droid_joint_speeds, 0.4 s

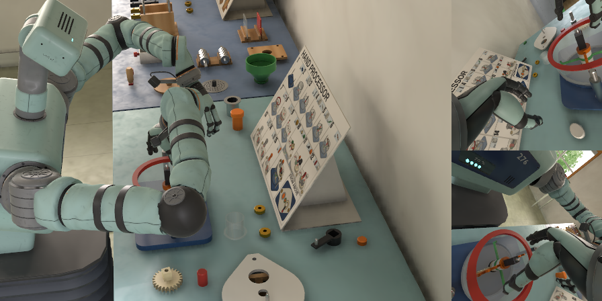R joints 99 54 -58 120 140 -79 -11, 361 -9 168, 7 2 -100, -50 87 -2, 81, tips 13 -10 103, 20 89 104, 5 90 105. L joints 79 79 -47 127 110 -74 40, 466 152 142, 0 0 -100, -64 77 0, 40, tips 13 -13 105, 20 -66 106, 5 -65 106. Torso joints 155. Base. Camera 349 -1395 1082, 9 83 -55, 99 -13 -4

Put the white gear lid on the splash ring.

[0.02, 0.22, 0.08, -0.09, 0.23, -0.11, -0.01, 0.15, 0.000, 0.025, 0.003, 0.000, -0.021, 0.002, 0.000, -0.027, 0.000, 0.00, 0.00, 0.00, 0.00, 0.00, 0.00, 0.00, 0.50, 0.000, 0.000, 0.000, 0.000, 0.000, 0.000, 0.000, 0.000, 0.000, 0.000, 0.000, 0.000, 0.000]
